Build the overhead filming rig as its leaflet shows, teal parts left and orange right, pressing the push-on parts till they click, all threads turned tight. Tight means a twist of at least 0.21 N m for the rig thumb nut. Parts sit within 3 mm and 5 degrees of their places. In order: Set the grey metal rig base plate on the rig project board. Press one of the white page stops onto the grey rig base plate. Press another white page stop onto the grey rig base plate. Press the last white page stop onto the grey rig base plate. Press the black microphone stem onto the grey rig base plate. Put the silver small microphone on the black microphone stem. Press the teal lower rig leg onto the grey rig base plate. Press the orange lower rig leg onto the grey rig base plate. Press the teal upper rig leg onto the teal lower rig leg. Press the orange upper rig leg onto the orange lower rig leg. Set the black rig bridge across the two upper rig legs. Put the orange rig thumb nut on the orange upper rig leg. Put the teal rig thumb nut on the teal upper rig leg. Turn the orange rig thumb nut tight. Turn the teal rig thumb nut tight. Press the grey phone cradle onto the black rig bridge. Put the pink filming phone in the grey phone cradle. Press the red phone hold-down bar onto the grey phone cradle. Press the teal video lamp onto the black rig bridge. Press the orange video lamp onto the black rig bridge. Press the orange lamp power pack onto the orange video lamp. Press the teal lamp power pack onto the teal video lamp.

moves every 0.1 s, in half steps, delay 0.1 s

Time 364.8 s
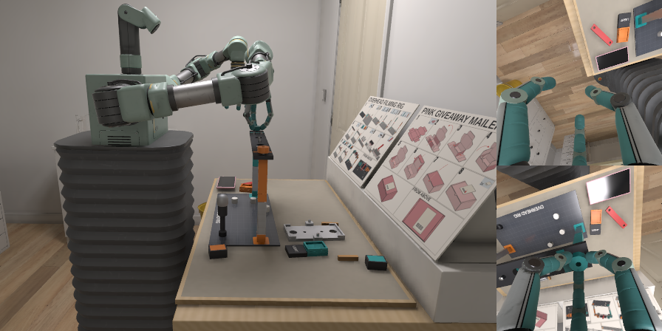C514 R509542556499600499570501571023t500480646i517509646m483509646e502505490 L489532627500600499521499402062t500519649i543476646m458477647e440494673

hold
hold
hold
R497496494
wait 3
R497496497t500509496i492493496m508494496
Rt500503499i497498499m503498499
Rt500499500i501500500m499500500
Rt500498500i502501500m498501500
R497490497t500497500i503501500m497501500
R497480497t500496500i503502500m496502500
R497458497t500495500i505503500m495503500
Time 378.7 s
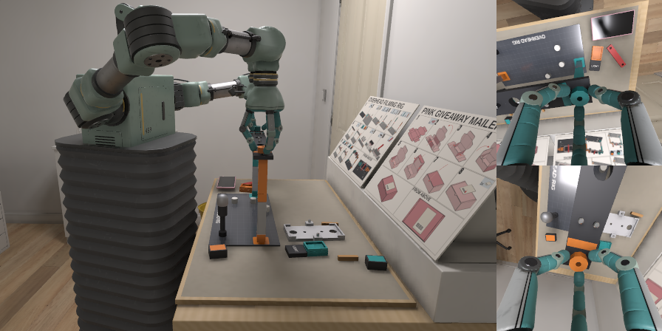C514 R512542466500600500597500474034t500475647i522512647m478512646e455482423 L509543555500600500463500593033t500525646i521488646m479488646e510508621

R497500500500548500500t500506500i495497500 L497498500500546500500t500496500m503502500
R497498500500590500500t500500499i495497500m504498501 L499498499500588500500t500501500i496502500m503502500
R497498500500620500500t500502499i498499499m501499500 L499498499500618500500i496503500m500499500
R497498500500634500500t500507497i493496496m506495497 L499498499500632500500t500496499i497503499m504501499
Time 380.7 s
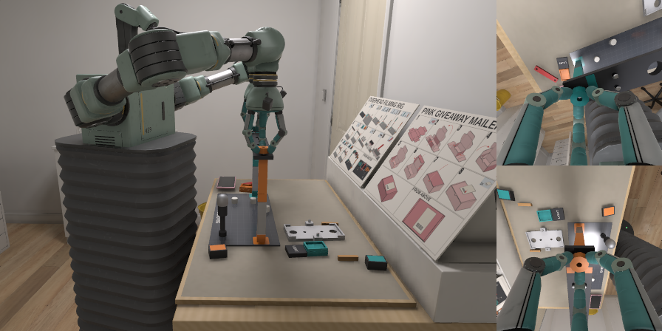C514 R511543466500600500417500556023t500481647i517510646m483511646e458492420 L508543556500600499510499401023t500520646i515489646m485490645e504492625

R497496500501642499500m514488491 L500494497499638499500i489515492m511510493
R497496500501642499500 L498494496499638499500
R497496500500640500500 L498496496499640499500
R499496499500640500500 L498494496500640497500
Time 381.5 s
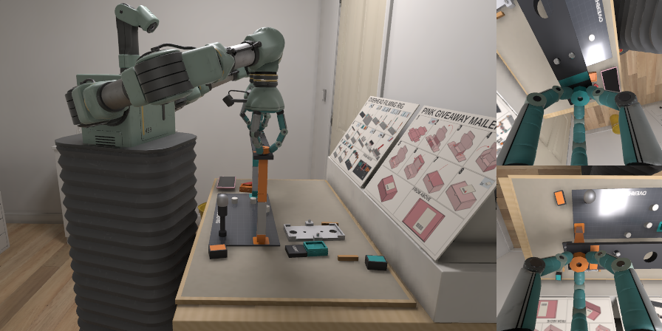C514 R512543466500600500558500582023t500480647i517510646m483510646e460500420 L509543555499600500401499489023t500521646i515489646m484491645e502488625

R497496500499596499500 L497494497499596499500
R497496500499554499500 L496494499500554500500i490515492
hold
Lt500488495i492513494m508506495
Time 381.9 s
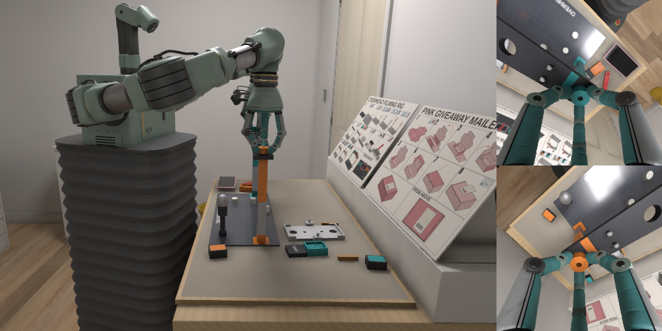C514 R512543466500600499590501543023t500480647i516509646m483510646e462503420 L509543555499600500408499539023t500521646i516490646m485491645e501487625

Lt500490496i495511495m506505497
Lt500489495i493512494m507506496
Rt500507497i492495496m507494496 Lt500494498i496506497m504503498
R497496500501496499500t500501500i500500501m501500500 L494496497499498499500t500499500i499500500m500501500
R497496500501472499500t500499500i501501500m499501500 L494496497499472499500t500501500i501499500m499499500
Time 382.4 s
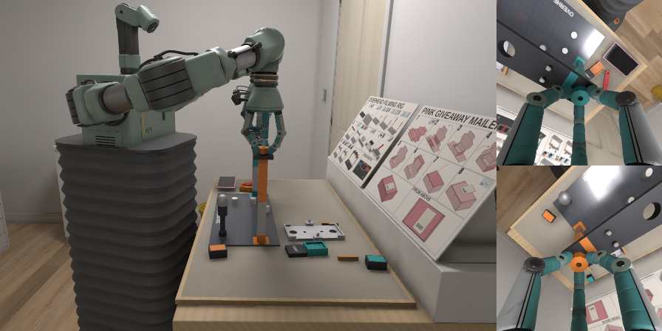C514 R512543466500600499591501541023t500480647i516509646m483510646e462503420 L509543555499600500408499540023t500522647i516490646m485491645e501486625

R497496500500430500500t500498500i502502500m498501500 L496496499500432500500t500503500i502499500m498499500
R499498499500394500500t500497499i503502499m497502499 L496496499500394500500
R497498497500372500500 L499498499500374500500i502500500m499501499
R496498499500362500500t500498500i503501500m499501500 L497498500500366500500i501500500
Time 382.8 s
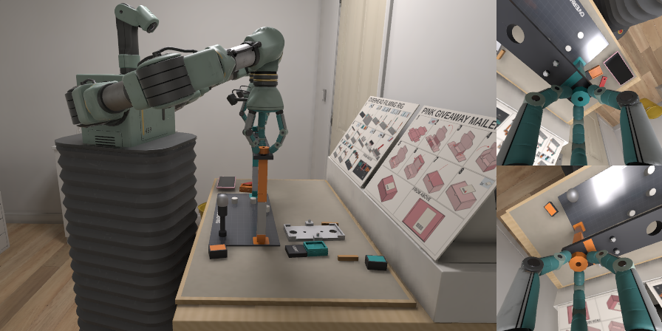C514 R512543466500600499574500567029t500477647i518512647m480511646e461501420 L509543555499600500401499511029t500524647i518489646m482488646e502487625

R496498499500360500500t500499500i501500500 L497498500500362500500m500502499
R497496500500358500500i501500500 L497498500500362500500m500502499e506508497
R497496500500358500500i501500500m500500501 L497498500500362500500t500499500
R497496500500358500500 L496498499500362500500
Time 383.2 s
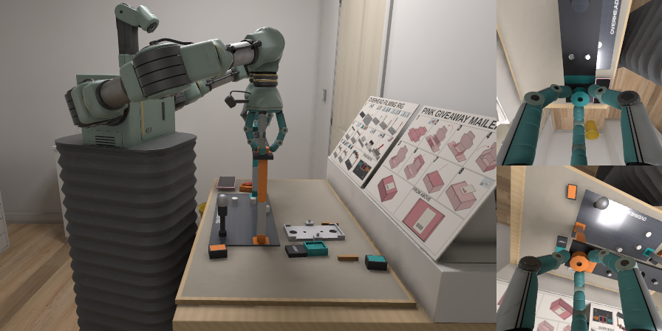C514 R512543466500600500506500600033t500475647i521512646m479512646e459497420 L509543555500600499421499439030t500525647i519489646m481488645e502489625

R496498499500358500500m499500500 L496498499500360500500
R497498500500360500500e499488504 L496496499500360500500m501502500
R497498500500360500500 L499498499500362500500
R497498500500358500500 L499498499500362500500m502503500
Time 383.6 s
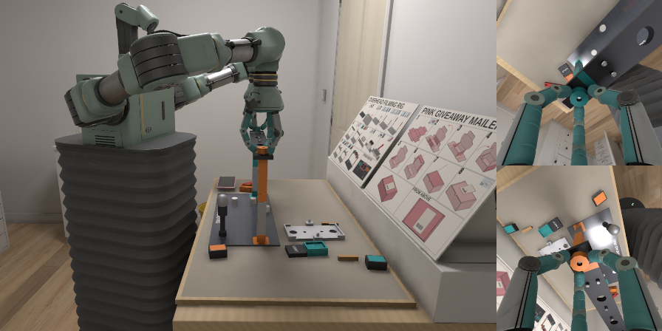C514 R512543466500600500432500574033t500475647i521512647m479512646e458493420 L509543555500600499487499401030t500524647i519489646m481489645e503491625

R497498500500358500500 L499498499500362500500
R497498500500358500500 L497496500500362500500m502502499
R496498499500358500500 L497498500500362500500
R496498499500358500500 L497498497500362500500
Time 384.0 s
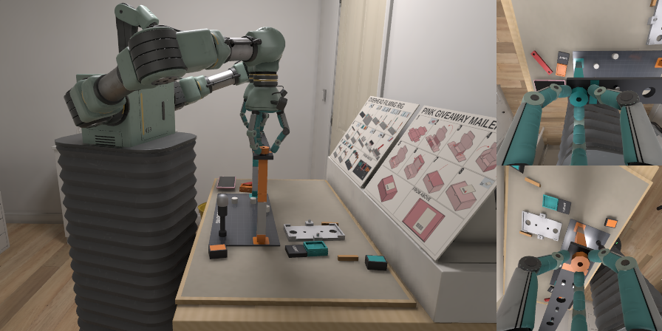C514 R512543466500600500400500503034t500475647i521512647m478512646e458490421 L509543555500600500560499420030t500524647i519489646m481489646e504494625

R499498499500358500500 L497498497500360500500
R499496499500360500500 L497496497500360500500
R497496500500360500500 L497498500500362500500
R497496500500358500500 L497498500500362500500i498499499
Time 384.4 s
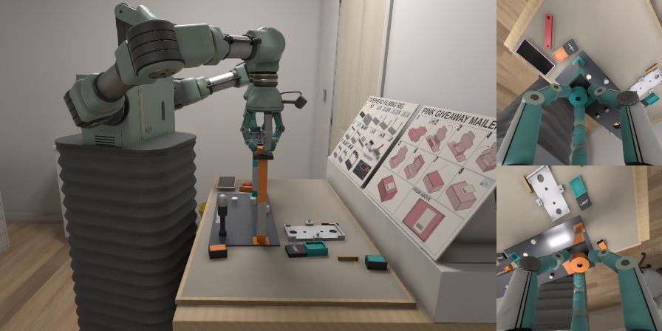C514 R512543466500600500428500430034t500475647i521512647m478512646e457487421 L509543555501600500599499486030t500524647i520489646m482490645e506497624

R497498500500358500500 L497498500500362500500
R497498500500358500500 L499498499500362500500m501501499
R497498500500358500500 L499498499500362500500m501500500
R497498500500358500500 L499498499500362500500m500499501
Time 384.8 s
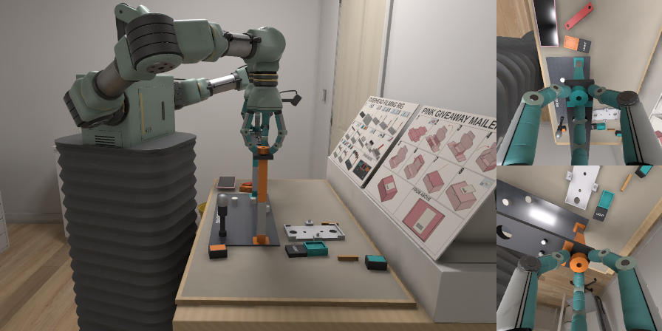C514 R512543466500600500500500400034t500475647i521512647m478512646e456485422 L509543555500600500580499559029t500524647i519488646m482491645e507500623

R497498500500358500500 L497498500500362500500
R497498500500360500500 L497498500500362500500
R497498500500360500500 L496498499500362500500
R496496499500382500500 L497496500500384500500
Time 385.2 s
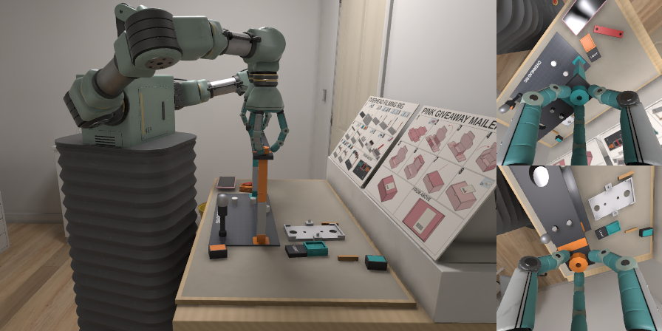C514 R512543466500600500572500430034t500475647i521512647m478512646e455483423 L509543555500600500515500599029t500524647i519488646m482490646e509504622

R496496499500424500500 L497498500500426500500i501500501m499499500
R497498500 Lt500501500i502500501m498499501
R497498500 L496498499500488500500
Lm498499500
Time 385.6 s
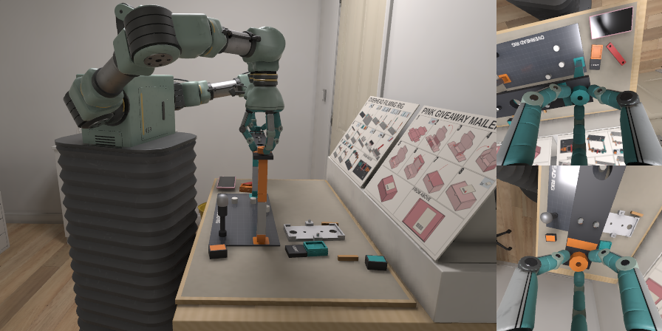C514 R512543466500600500597500475034t500475647i521512647m478512646e455482423 L509543555500600500465500594030t500524647i520488646m481489646e509507621

Lm498499500
Li501499500
Rt500505500i496498500m503498500 Lt500495500i497502500m503502501
R497498500500502500500m504498500 L497498500500502500500t500494500i496502500
R497500500500512500500t500505500i496498500 L497498500500512500500m504502500
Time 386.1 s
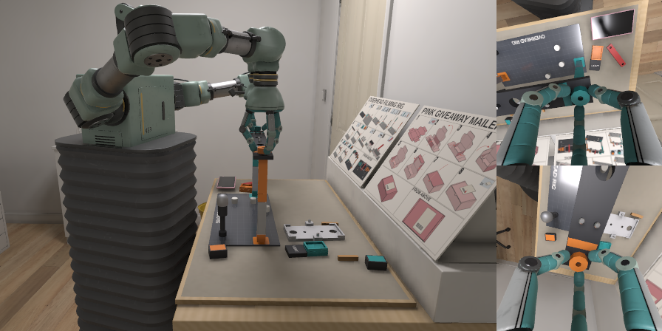C514 R512543466500600500597500476032t500476647i521512647m479512646e455482423 L509543555500600500464500593032t500524647i521488647m479488646e510507621

R497500500500548500500t500501500i496498500m504498500 L497498500500548500500t500500499i496503500m505503499
R497500500500590500500i496497500m499500500 L499498499500590500500t500501499i496503500m501501499
R499500499500620500500t500503499i497499499m502498499 L499498499500622500500t500494498i496503498m506503498
R497500500500634500500t500509497i492496496m508494496 L497498500500636500500t500488496i491506495m511505495
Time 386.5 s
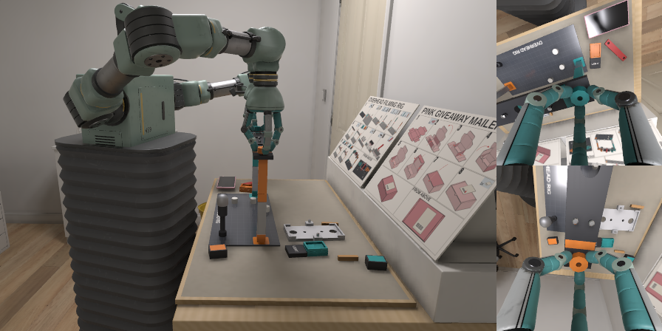C514 R512543466500600500590500456026t500478647i517510647m481511647e455482423 L509543555500600500485499599026t500523647i517490647m482491647e509506621

R497498500500640500500t500514494i486493492m515490492 L499498501499640499500t500486496i491508494m512505495
R497498500500642500500m514491493 L499498501499640499500t500488495i490509494m510506495
R497498500500642500500t500510496i490494495m511492495 L497498500500642500500
R497498500500642500500e507520495 L497498500500642500500i489510493m510508494
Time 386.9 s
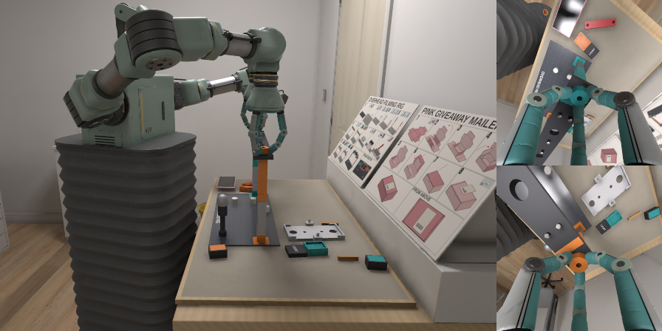C514 R512543466500600500533500406023t500480647i516510646m482511646e456484422 L509543555500600500558500581023t500520647i516489647m485490646e508501623

R497496500500642500500 L499498499500642500500t500490496i490510494m509508495
R497496500499642499500 L499498499499642499500
R497498500499640499500 L499496499499642499500t500488495i489512493m510508494
R499498501499640499500 L500498500499642499500t500487494i487513491m512509493
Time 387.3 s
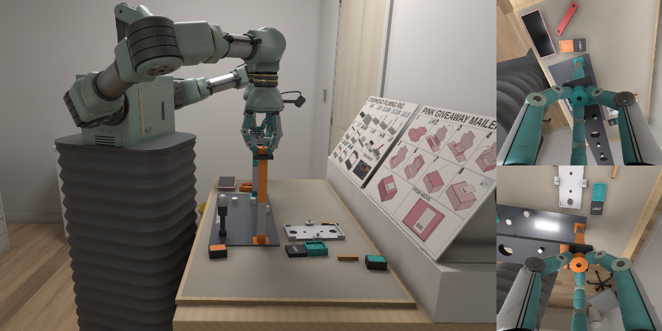C514 R512543466500600500456500410024t500480647i516510646m482511646e456487421 L508543555500600500599500515023t500520647i516489646m485490646e506497624

R499498501501642499500 L500498500500642500500t500486494i485514490m514510492
R499498501501642499500i488493494m510490494 L500496497499642499500
R497498500500642500500t500511495i486492493m512489493 L500496497499642499500i486514491m513511492
R499496501500642500500t500513494i485491492m513488492 L500496497499642499500
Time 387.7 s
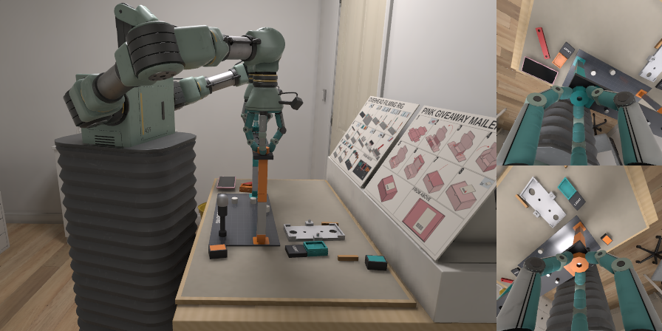C514 R511543466500600500405500469023t500481647i517510646m483512646e457489421 L508543555500600500579500439023t500520647i516489646m485490646e505494625

R499496501500642500500i484491491m514487492 L500496497499642499500
R499496501500642500500 L500496497499642499500
R499496501500640500500 L500496497499642499500
R500496500500640500500e513528501 L500496497499642499500
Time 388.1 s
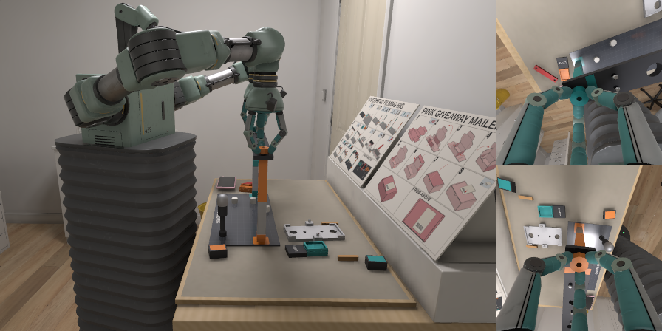C514 R511543466500600500412500547023t500481647i517509646m483511646e458492420 L508543555500600499512499401023t500519647i516489646m484490646e503492625

R500496500499642499500 L500496497500642497500
R500496500499642499500 L498496496499642499500i487515490
R500496500499642499500 L498496496500642500500
R499496499501642499500 L498496496500642500500
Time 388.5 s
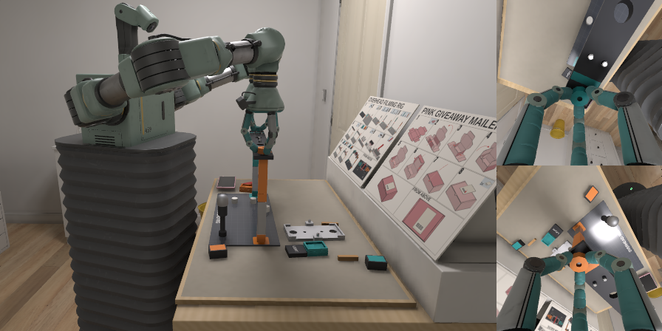C514 R511543466500600499471501596023t500480647i517509646m483511646e459496420 L509543555500600499437499422023t500520647i515489646m484490646e502489625

R499496499501642499500 L498496496500642500500
R499496499501642499500 L497496497499642499500
R499496499500642500500 L497496497499642499500i488515491m514509492
R499496499500634500500 L497496497499636499500
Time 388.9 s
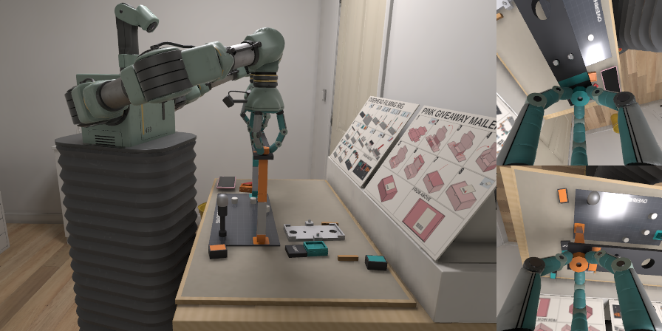C514 R511543466500600500549500587023t500480647i516509646m483511646e460500420 L509543555499600500400499491022t500520647i515489646m484491646e502487625

R499496499500598500500 L497496497500598500500
Rt500512494i486493493m511488493 Lt500489495i493512494m508506496
Rt500511495i487494494m509489494 L496496499500522500500
R497496500t500513494i486493493m511489493
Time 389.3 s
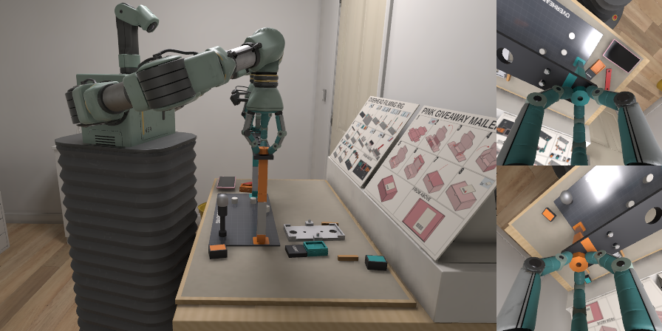C514 R512543466500600500590500544023t500480647i516509646m483510646e461503420 L509543555499600500413499549023t500521647i516490646m484491646e501486625

Rt500515494i485492492m513488492 Lt500488495
Rt500515493
Rt500512495i488494494m511490494
Rt500506497i494497497m506495497 L496496499499498499500t500494497i496506497m504503498
R499496499499496499500t500501500i500499500m501500500 L496496499499496499500t500501500i499500500m501500500
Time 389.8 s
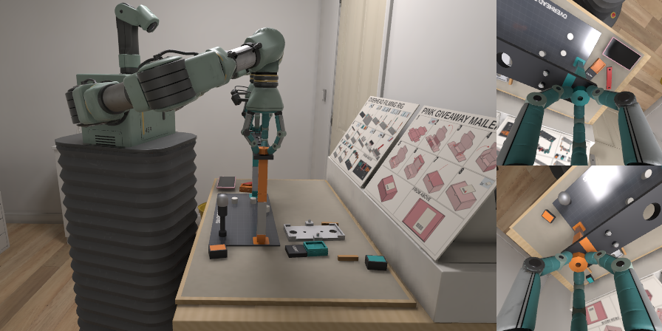C514 R512543466500600500591500542023t500480647i516509646m482510646e462503420 L509543555499600500415499552023t500521647i516490646m484491646e501486625

R499496499499472499500t500499500i501501500m499501500 L496496499500472500500t500502500i501499500m499499500
R499496499500430500500t500498500i502501500m498501500 L496496499500430500500t500502500i503499500m498499500
R497498500500392500500t500497499i503502499m497502499 L497496497500392500500t500503500i503499500m497499500
R497498500500370500500m498501500 L499498499500370500500i503499500
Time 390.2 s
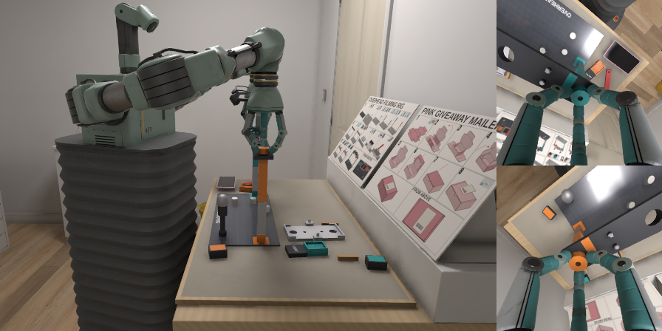C514 R512543466500600499584500554027t500477647i518511647m481510646e461502420 L509543555499600500408499539027t500523647i518489646m483488647e501486625

R497498500500362500500 L497498500500362500500m498501499
R496498499500360500500m499500500 L497498500500360500500
R497496500500360500500i501501501m499501500 L497498500500358500500
R497496500500360500500i501501501 L497498500500358500500
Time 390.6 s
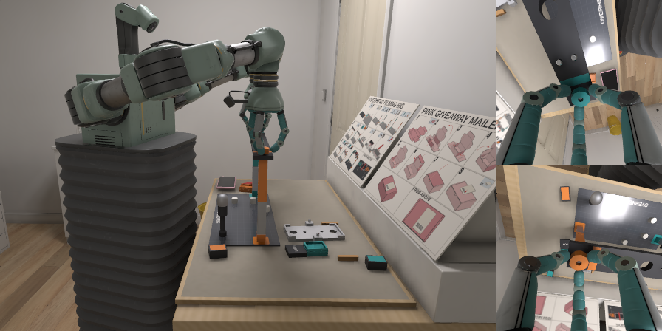C514 R512543466500600499524500597032t500475646i520512646m479512646e460498420 L509543555500600499406499466032t500526647i520488646m480488646e502488625

R497498500500358500500 L497498500500358500500e506510497
R496498499500358500500 L497498500500358500500
R496498499500358500500 L497496500500358500500
R496498499500358500500 L496498499500358500500
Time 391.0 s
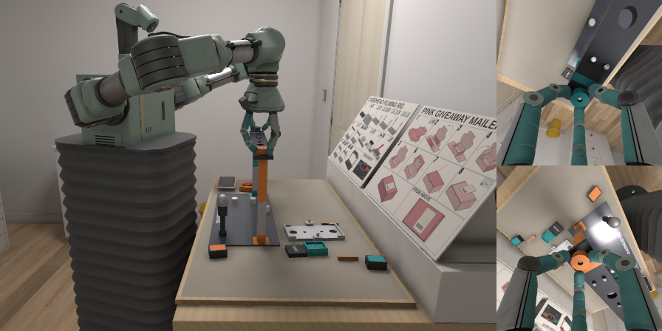C514 R512543466501600500448500585034t500475646i521513647m478512646e459494420 L509543555500600499459499409033t500526647i520488646m479488646e503490625

R497498500500360500500 L497498500500358500500m501500500
R497498500500360500500 L497498500500358500500m500499501
R497496500500358500500 L497498500500358500500
R497496500500358500500 L497498500500358500500
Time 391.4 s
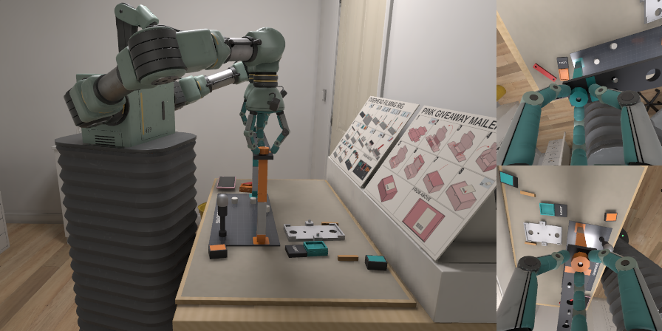C514 R512543466501600500402500522034t500475646i521513647m478512646e457490420 L509543555501600500537499407033t500526647i520488646m479488646e504493625

R497496500500358500500 L496498499500358500500i501500500
R497498500500358500500 L497498500500358500500t500499500m499500500
R497498500500358500500 L499496499500360500500i501499500
R497498500500358500500 L497496500500358500500
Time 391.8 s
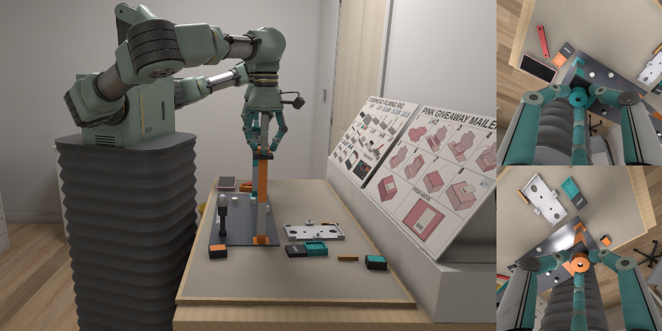C514 R512543466500600500416500445034t500475646i521513647m478512646e457487421 L509543555501600500592499462034t500526647i521488646m479487647e505495624

R497496500500358500500 L499496499500358500500
R497498500500360500500 L496498499500358500500
R497498500500358500500 L496498499500358500500
R497498500500358500500 L496498499500360500500
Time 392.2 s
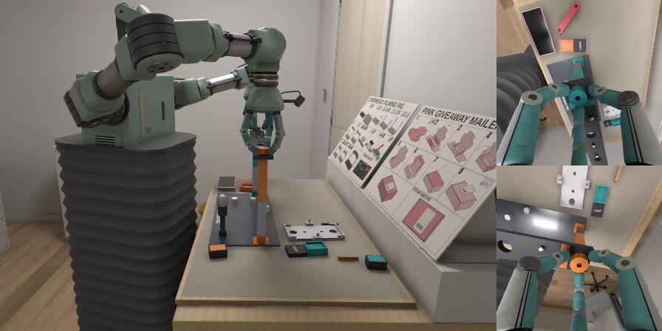C514 R512543466500600500481500402034t500475646i521513647m478512646e456485422 L509543555501600500592499540034t500525647i522487646m478487647e507499623

R497498500500358500500 L497498500500360500500
R497498500500358500500 L497498500500358500500
R497498500500360500500 L497498500500358500500
R497496500500360500500 L497498500500358500500
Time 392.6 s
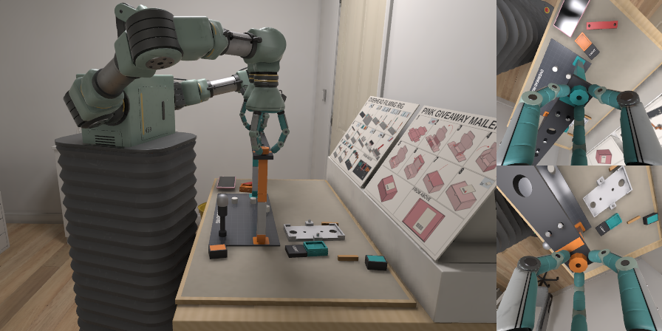C514 R512543466500600500557500418034t500475646i521513647m478512646e456483423 L509543555500600501536499593034t500525647i522487646m478487647e508503622

R497496500500382500500 L497498500500382500500
R497498500500424500500 L497498500500424500500
hold
hold
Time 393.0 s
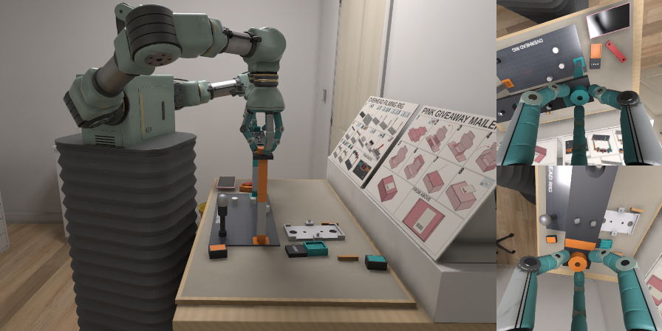C514 R512543466500600500596500472034t500475646i521513647m478512646e455482423 L509543555500600501469499595034t500525647i522487646m478487647e509507621

hold
hold
R496498499500502500500t500504500i496497500m503498500 L497498500500502500500t500495500i497502501m504502500
R496498499500512500500t500505500m504498500 L497500500500512500500t500494500i496502501m505503500
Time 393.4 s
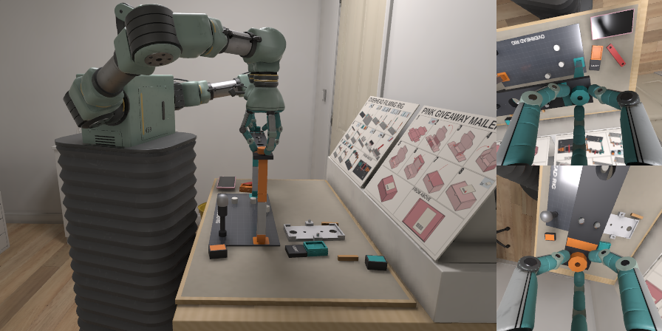C514 R512543466500600500597500477034t500475646i521513647m478512646e455482423 L509543555500600500464499593034t500525647i521487646m478487647e509507621

R496498499500548500500i496497500 L497500500500548500500t500494500i496503500
R497498500500590500500t500499500i495497500m504498500 L497498500500590500500t500500499i494503499m505503499
R497498500500620500500t500499500i495497500m499500500e508520497 L499498499499622499500i497502499m501500499
R497500500500636500500t500503499i497499499m502497499 L499498499500636500500t500492497i493505497m507503497
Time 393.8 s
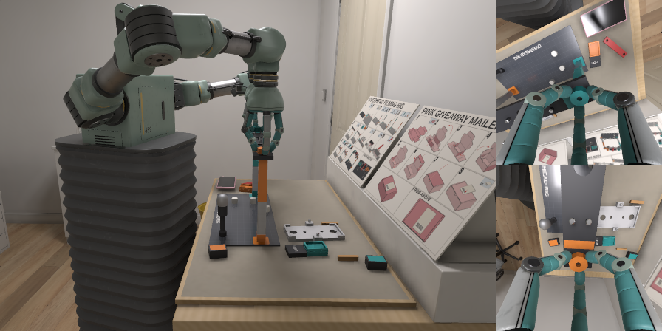C514 R512543466500600500586500449026t500477647i517509647m482512647e455482423 L509543555500600501494499600026t500522647i517489647m482490647e509506621

R497500500500640500500t500510497i492496496m508493496 L497498500500640500500t500486495i489509494m512506494
R497498500501642499500t500514494i487493492m515489492 L497496500500640500500m511506495
R497498500501642499500t500512495 L497496500499640499500i488510493m509507495
R497498500500642500500m513489493 L497496500499640499500
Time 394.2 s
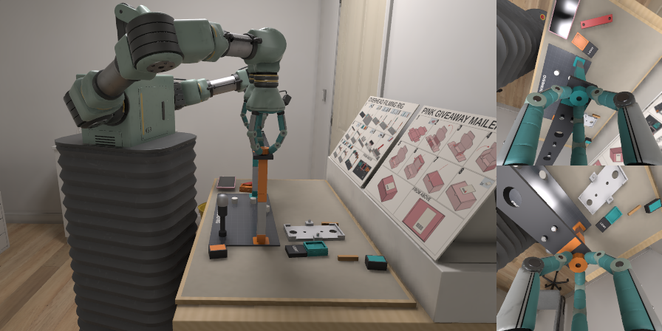C514 R512543466500600500525500403023t500480646i515509646m483512646e456485422 L509543555500600501566500575023t500520647i517488647m485490646e508501623

R496498502500642500500t500509497i491494495m510491495 L497496500499642499500
R497496503500642500500 L499496499500642500500i488511493m510508495
R497496503499640499500t500510496i490494494m511490494 L499496499500642500500t500487495i487512492m511509494
R499498501500640500500t500511495i488492493m512488493 L500496500500642500500t500486494i485514491m513510493
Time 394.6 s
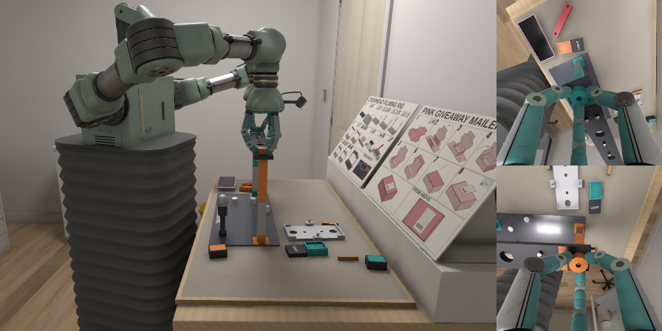C514 R512543465500600500447500415024t500480647i516509646m483512646e456487421 L509543555500600500600500505023t500520647i517488647m484490646e506498624

R499498501500642500500t500512495i486491492m514487492 L500496500499642499500t500485493i484514490m513510492
R499496501500642500500t500512494i485491491m514486491 L500496500499640499500
R500496503499642499500 L500496500499640499500i485515490
R500496503499642499500 L500496500499640499500
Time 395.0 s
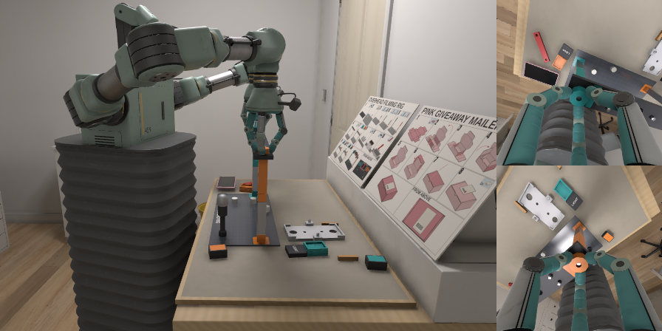C514 R511543465500600500402500478023t500480646i516509646m483512646e457489421 L508543555500600500573500432023t500519647i516488647m484490646e505494625

R500496503499642499500 L501496499499642499500
R500496503501642499500 L501496499499642499500
R500496503501642499500 L501496499499642499500
R501496501500642500500 L500496497499642499500
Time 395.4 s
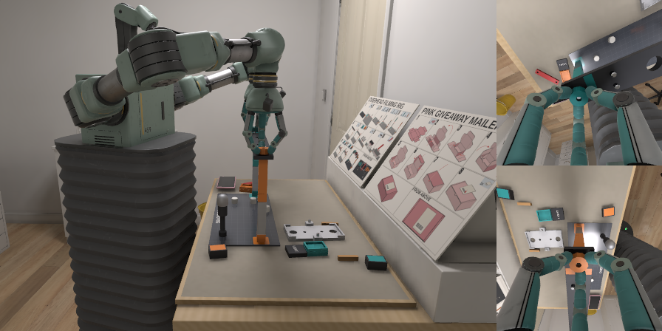C514 R511543466500600500416500555023t500480646i516509646m483512646e458492420 L508543555500600499503499400023t500519647i516488647m484490646e503492625

R501496501499640499500 L500496497499642499500
R501496501499640499500 L500496497500642500500
R501496501499642499500 L500496497500642500500t500486494i486516490m514511492
R501496499501642499500m512486492 L500496497499642499500
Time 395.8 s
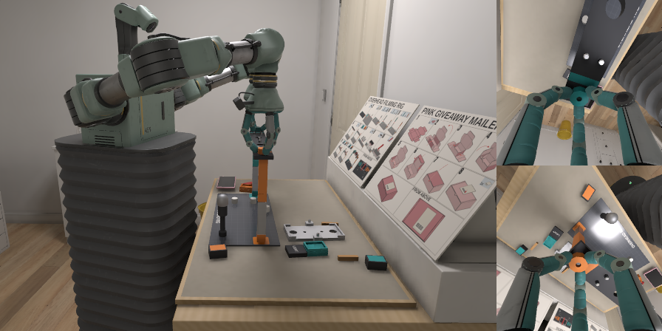C514 R511543466500600499480501598023t500479646i516508646m484511646e459495420 L509543555499600499430499428023t500519647i516488647m484490646e503490625

R501496499501642499500 L500496497499642499500
R501496499501642499500e513530504 L497496497499642499500
R501496499499642499500 L497496497500642497500
R500496497500634500500 L497496497501634499500t500485493i487516491m514509493
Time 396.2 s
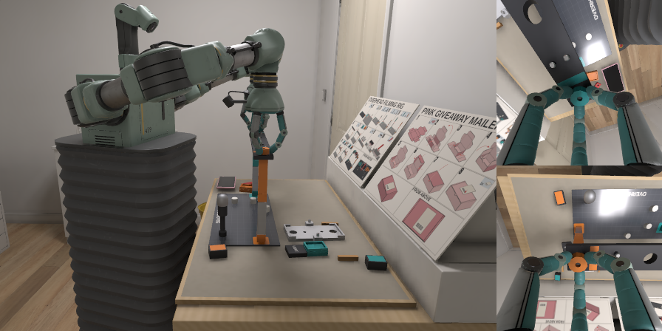C514 R511543466500600500557500582023t500479646i516508646m483510646e460499420 L509543555499600499400499500023t500520647i516489647m484491646e502488625

R500494497499598499500i486493492 L497496497501596499500
L497494497500554500500
hold
Li486515490m512509493
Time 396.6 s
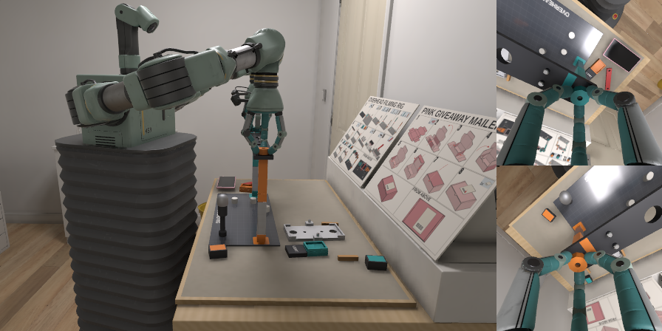C514 R512543466499600499590501543023t500479646i515508646m483510646e461502420 L509543555499600500413499549023t500521647i517490647m485491646e501486625

R499494499501502499500
hold
hold
hold
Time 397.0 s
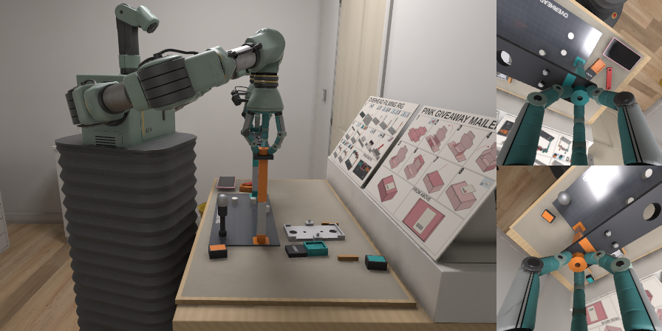C514 R512543466500600500591501542023t500479646i515508646m483510646e461503420 L509543555499600500414499550023t500521647i517491647m485491646e501486625

R497496497500496500500t500507498i493496497m506493497 L496496499500498500500t500492497i493508496m506505497
R497496497500488500500t500501500i499500500m501500500 L496496499500488500500t500501500i499500500m501500500
R497496497500450500500t500498500i501501500m499501500 L496496499500452500500t500501500i501499500m499499500
R497496497501410499500t500497500i502501500m498501500 L497496497500410500500t500503500i502499500m498499500
R497496497501378499500i502501499 L497496497500380500500t500503499i503498499m497499499
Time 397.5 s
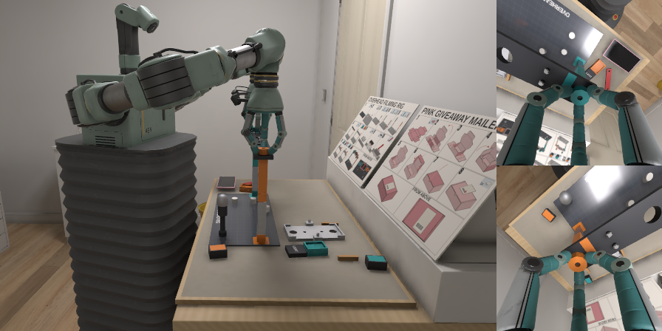C514 R512543466499600500587501549026t500477647i516509647m482511646e461502420 L509543555499600500410499543026t500523648i518490647m484490647e501486625

R496498499500364500500 L496498499500366500500t500503499i504498499m495499499
R496498499500360500500i501498499 L496498499500360500500i503498500m495499500e506508497
R497498500500360500500t500501499 L497498500500360500500
R497496500500358500500 L497498500500358500500t500499500m499500500
